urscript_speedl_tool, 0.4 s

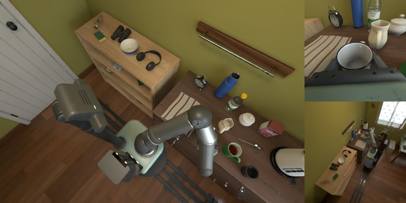R 341 945 171, 32 34 88, 94 2 -35, 80. Base. Camera 1844, -2 92 40, 100 2 0

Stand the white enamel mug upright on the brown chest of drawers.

speedl(in_tool([-0.002, 0.000, 0.001, 0.00, 0.00, -0.01]), a=5)
rq_move(14)
set_base([0.000, 0.000, 0.000])
